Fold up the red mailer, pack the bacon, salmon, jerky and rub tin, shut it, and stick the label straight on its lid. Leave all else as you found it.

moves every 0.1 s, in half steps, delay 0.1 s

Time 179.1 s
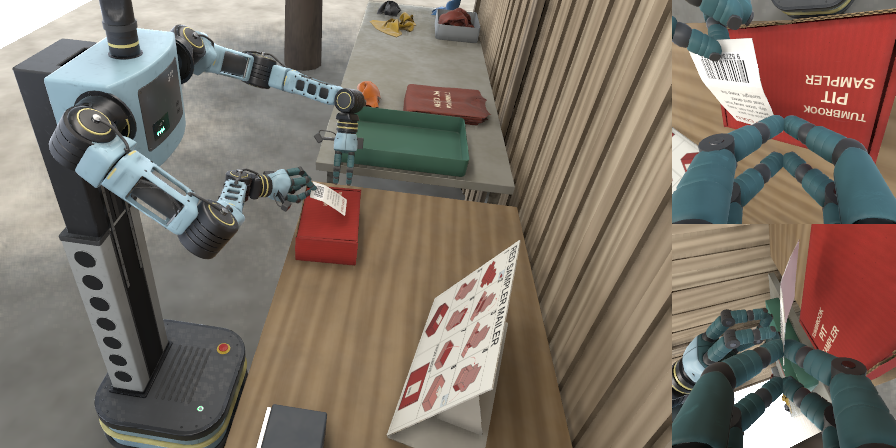C538 R494703551582528550466594503000t519495630i519505630m481503630r481494630e446664450 L518704561497590457507543590000t518506630i519493631m481493631r481506631e452651621

hold
hold
hold
Rt500522486i500465473
R498500496 L495498497
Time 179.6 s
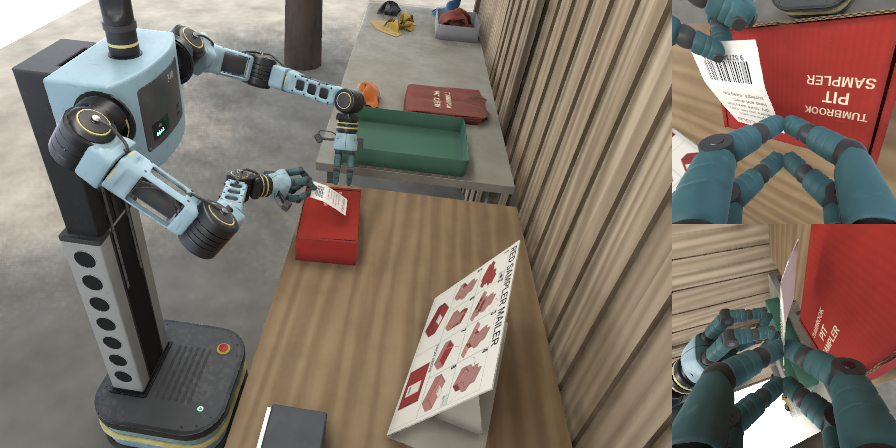C538 R494703551582528550466594503000t519495630i519505630m481503630r481494630e446664451 L518704561497590457507543590000t518506630i519493631m481493631r481506631e452651621

R499500494 L496498495
Lm500503498
Li500503498
Lt500498499
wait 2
R504522498500498500500 L497504491
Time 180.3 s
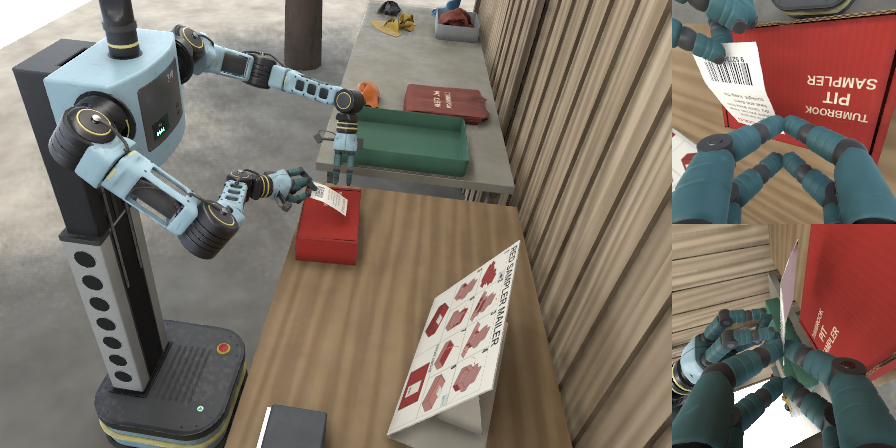C538 R495703551582528550466594503000t519495630i519505630m481503630r481494630e446664450 L518704561497590457507543590000t518506630i519493630m481493630r481506631e452651621

R509542497 L495510482i500503499r500497498
R514552497 L494516477
R512544496 L494518474
R507532497500500507500 L494518474
R499520497501500516500 L494518474
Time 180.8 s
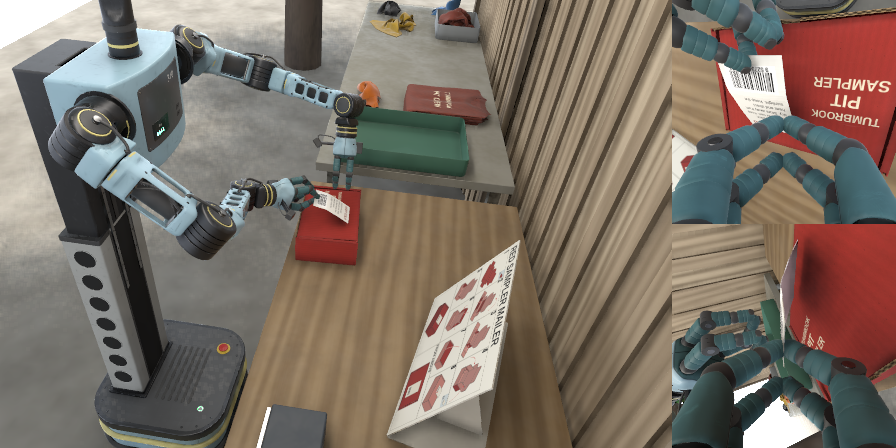C538 R497711550581528551466594503000t519495630i519505630m481503630r481494630e444666452 L518706557497590457507543590000t518506630i519493630m481493630r481506630e453652619

R494514498502500521500 L494518474
R491512499503500524500 L494518474
R493512500502500526500 L494518474500502500500
R494510498502500526500 L494516474
R497508498502500526500 L493518475
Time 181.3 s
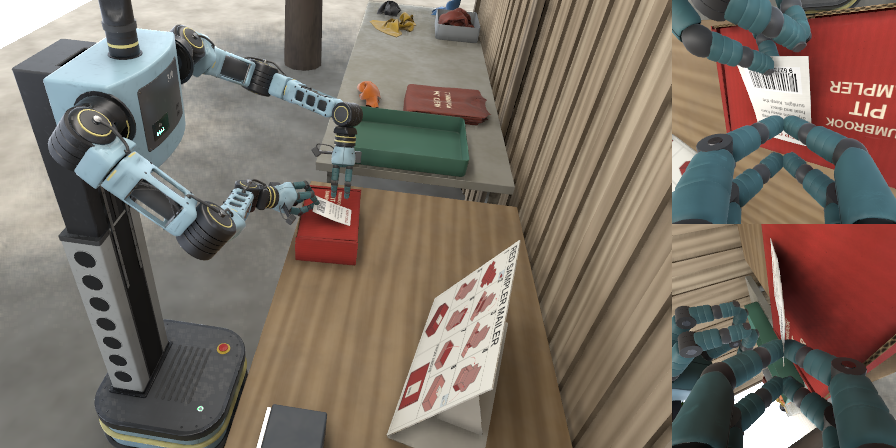C538 R496715550576539552453588504000t519495630i519505630m481503630r481494630e444665452 L517711552496590457508543590000t518506630i519493630m481493630r481506630e454655616

R498508499502500526500 L493520475e509504487
R498510499502500526500 L493528475
R498508499501500523500 L493534478
R498506499501500516500 L492540483
L495540487
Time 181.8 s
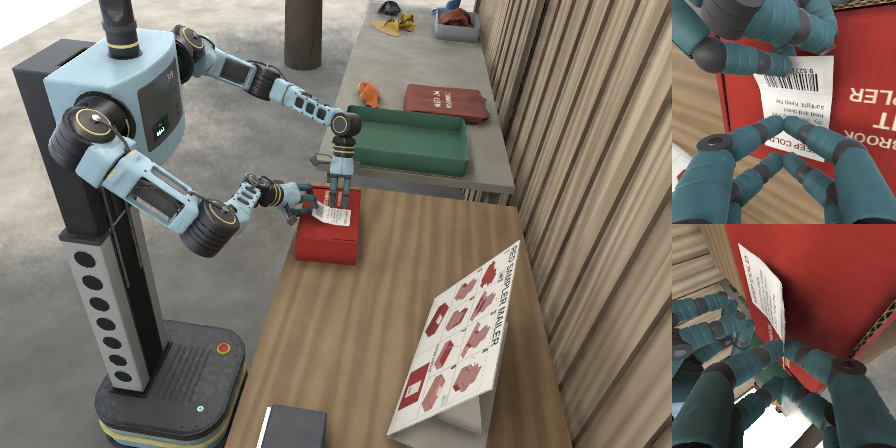C538 R496718550568551552437578505000t519495630i519505630m481503630r481494630e447663451 L516716547496590457508543590000t518506630i519493630m481493630r481506630e455656613

L496536492
L496532495501500498500
L497530498
Rt500517491i500472481m500474482r500527483 L497532498t500490495i500517491m500517491r500485492
Rt500506497i500490495m500490495r500510495 L495532497t500483491i500531480m500530481r500474483
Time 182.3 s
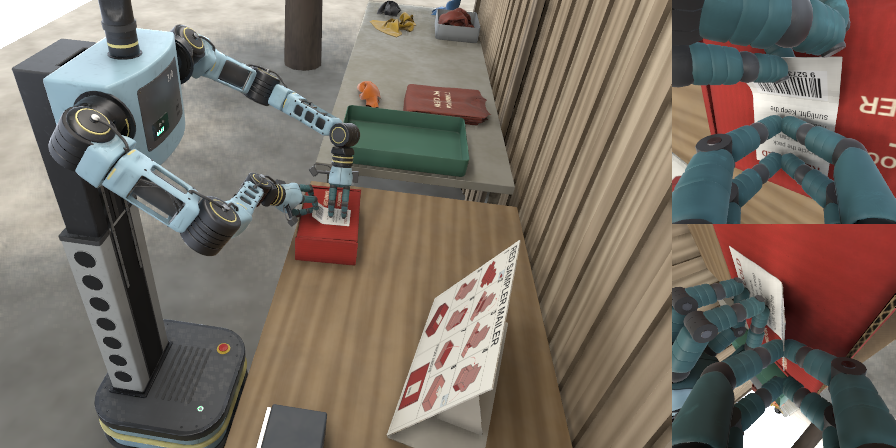C538 R496718550566554552435576505000t519495630i519505630m481503630r481494630e447662451 L516723546496590457508543590000t519503628i519492631m481491630r481503629e455659611

Rt500499500i500501500m500501500r500499500 Lt500481488i500537473m500537473r500470478
Rt500497500i500503500m500503500r500497500 Lt500482490i500538473
Rt500495500i500505500m500505500r500495500
Rt500492500i500509500m500508500r500494500 Lt500505505i500503501m500503501r500505505
Ri500509499
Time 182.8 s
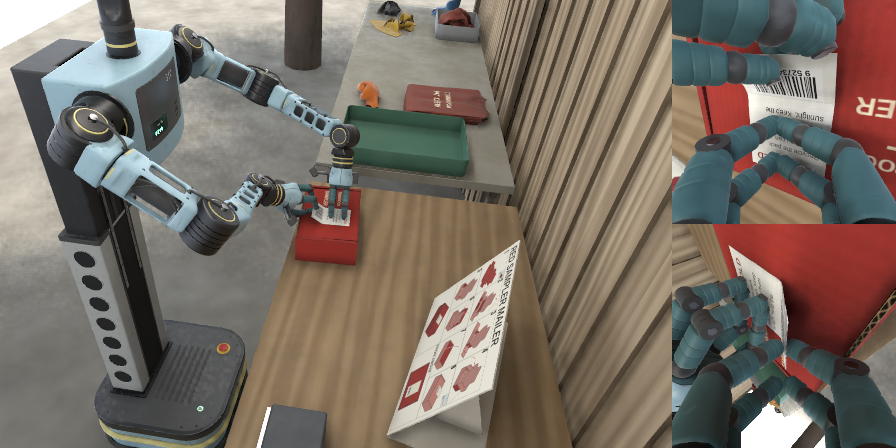C538 R496718550566554552435576505001t519491630i519508631m481507631r481491631e447662451 L516724546496590457508543590000t519500626i519491631m481491631r481499627e455659610

Ri500508499m500506500 Li500505500m500506500
R497496498i500506499r500498500 Lt500500501i500517492m500517492r500496498
R487492494t500500501 Lt500491495i500531482m500531482r500483489
R477490487 Lt500484489i500542470m500542469r500472478
R468488483i500501500 Li500540471
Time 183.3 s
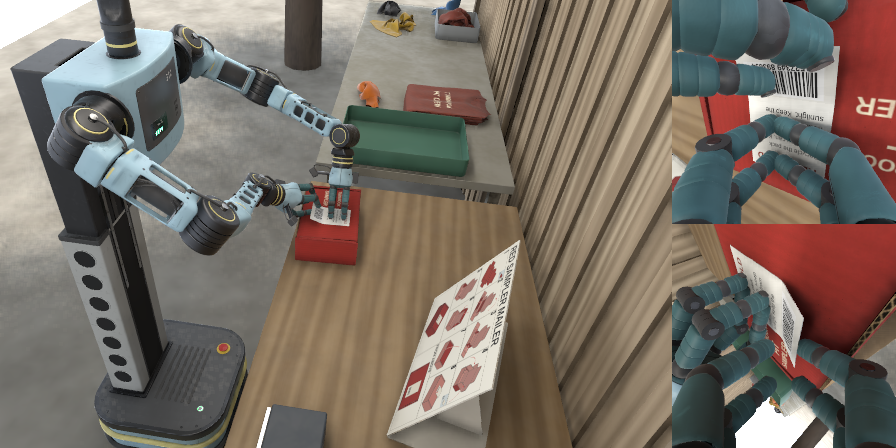C538 R496718550567553552435576505017t519485631i519518631m481515631r481485631e447662451 L516723546496590456509544590000t519498627i519489632m481489632r481498627e455659611

R463486480i500500499 Lm500540471r500473479
R462484481i500498499
R474488482i500497500
R484494489499500502500i500497500
hold
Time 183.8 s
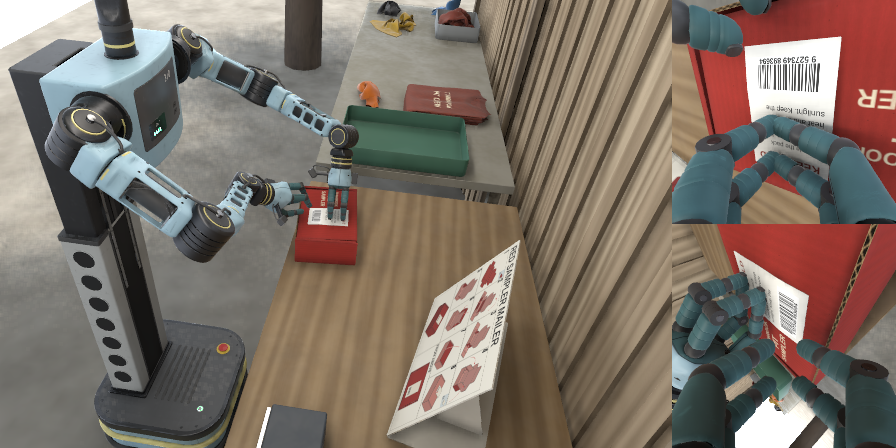C538 R489715547566553552435576505016t519485631i519518631m481515631r481485631e446662446 L515724545496590456508544589000t519498626i519490632m481490632r481497627e455659610

hold
Lt500488492i500536475m500536475r500477482
Lt500493495i500528483m500528483r500485489
Lt500499499i500519490m500519490r500494495
Lt500506502i500509496m500509496r500503500
Lt500507503i500506498m500505498r500505502
R507502500 Lt500498499i500519491m500519491r500492496
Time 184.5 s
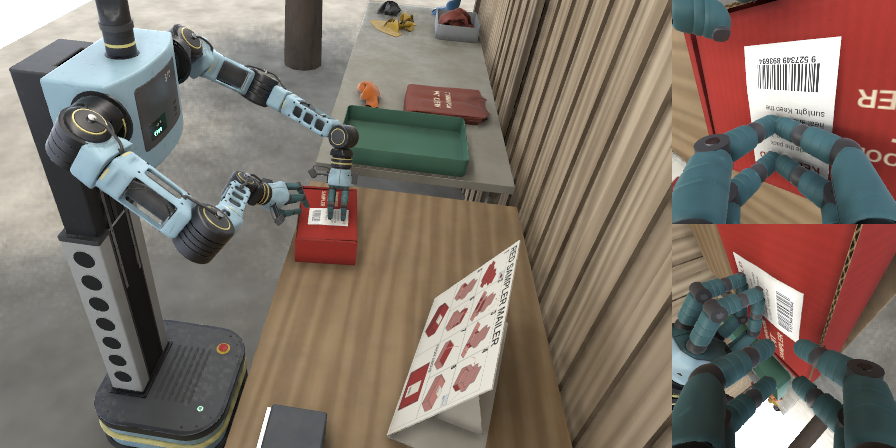C538 R488715546566554552435575505014t519485631i519516631m481515631r481485631e446662445 L515724545496590456508544589000t519499626i519489631m481490632r481500626e455660610

Lt500489493i500532479m500532479r500479486
Lt500485490i500538473m500538472r500473480
Li500538473
Lm500538473r500475481
Lt500486492
Li500538473
R499494487t500490499i500509500m500510500r500490500 L499508502r500475482
R488474453t500487499i500512500m500513500r500487500 L499474502t500485492i500539473m500539473r500474482
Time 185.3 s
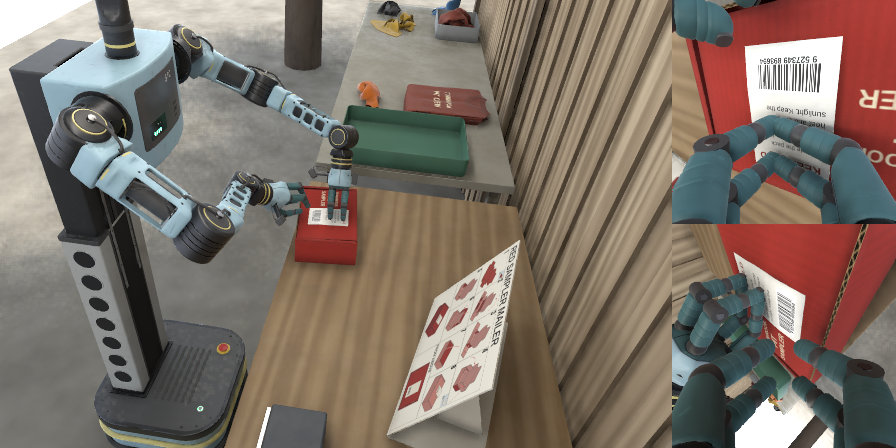C538 R489715546566554552435575505014t519485631i519516631m481515631r481485631e446662445 L515724545496590456508544589000t519498625i519490631m481490631r481498625e455660610

R478452419t500489500e496464415 L492452502t500487492i500537475m500537474r500477483
R468438398e487450392 L470454498503496499500t500492495i500528482m500529482r500484489
R465438403m500503500 L443476498t500498499i500519490m500520489r500492495
R475458434 L426498498500494500500t500504502i500509496m500510495r500502500
L434510501500494500500t500507503i500504498m500505498r500506502
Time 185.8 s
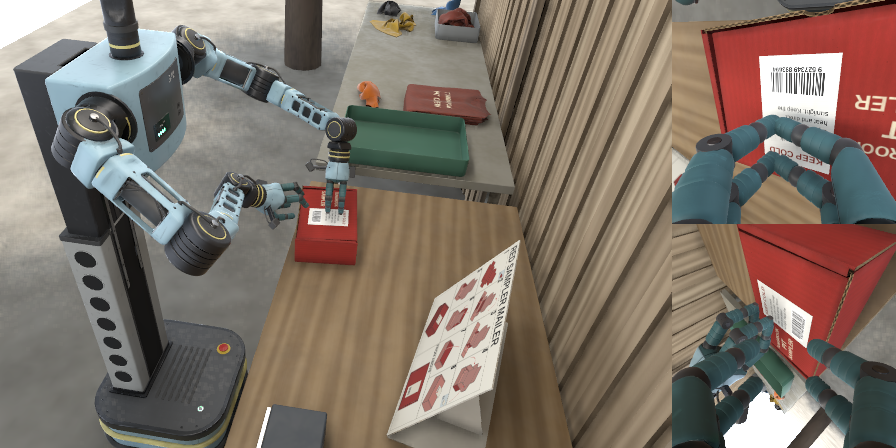C538 R485706531566554552434575505039t519473631i519527631m481527631r481473631e444655429 L512718546497591458507542590000t519499626i519491632m481490632r481498626e453657615

L457522502t500506502m500504498
L482530502r500503501
L496532499t500500499i500506497m500506497r500498499
L497528498t500489494i500519489m500520489r500483490
L497518498t500481488i500530478m500531478r500472479
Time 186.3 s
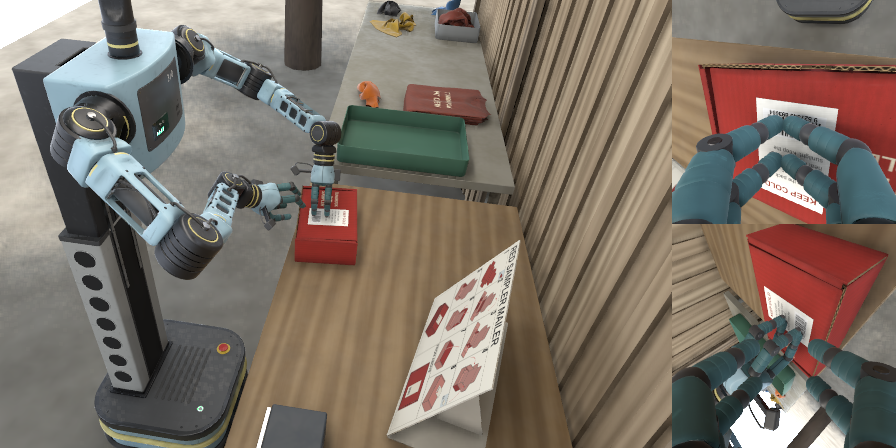C538 R484704527566554552434575505039t519472631i519528631m481528631r481472631e443653425 L503722546498591458504542590000t519506629i519493630m481492631r481505628e448658619

Lt500481488i500531477m500532476r500472479
Lt500481489i500532476m500534475r500472479
Lr500472480
Lt500481490i500533476
Lm500535475r500471480
hold
R497498498 Lt500481489i500535474
R495498497
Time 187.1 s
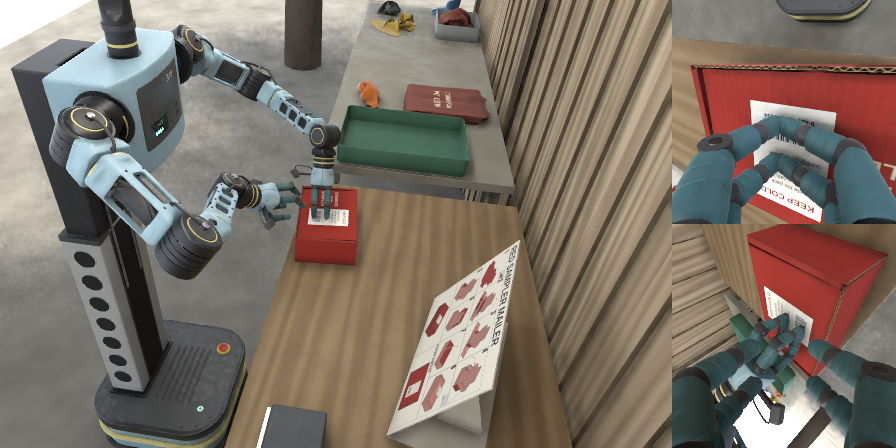C538 R483704527566554552434575505039t519472631i519528631m481528631r481472631e443653425 L503724546498590457505543590000t519502627i519493630m481492630r481501627e448659619

Lm500536473
Lt500481489m500537473r500471479
hold
Li500536474
Lt500481489
Rt500497500i500503500m500502500r500497500 L498504496
R495494489t500485500i500514500m500514500r500486500 L498476496
R490486479t500478500i500522500m500522500r500478500 L498434496t500482490i500535475m500536475r500473481
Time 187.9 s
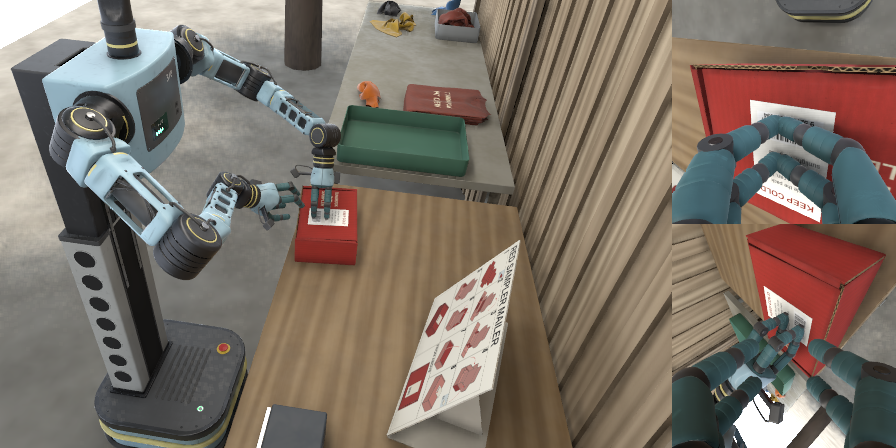C538 R483704527566554552434575505042t519471631i519529631m481529631r481471631e443653425 L503724546498591458505542590000t519501627i519492631m481491631r481500627e448659619

R487478469 L492410522t500490495i500526483m500528483r500481488
R484476467i500512500r500488500 L480414557t500516504i500496499m500498499r500511503
R482476466 L472430587t500541504i500465502m500466501r500542505
R484476467 L470440601t500546502i500456501m500460500r500549503
R485476465 L469444605m500463499
